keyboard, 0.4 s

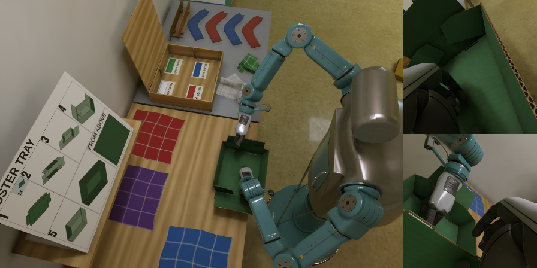R 162 1140 649, -11 96 -24, -38 -27 -89, 26, tips 16 19 106, 16 75 108, 6 44 74. L 189 1257 512, -1 100 1, 9 2 -100, 26, tips 16 -19 106, 16 -75 107, 6 -44 74. Base. Camera 1256, 0 85 52, 100 0 0

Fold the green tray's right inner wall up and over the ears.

R> a5 f6 s17 i4 l2 L> z6 thumb 0 1 1 index 0 -1 0
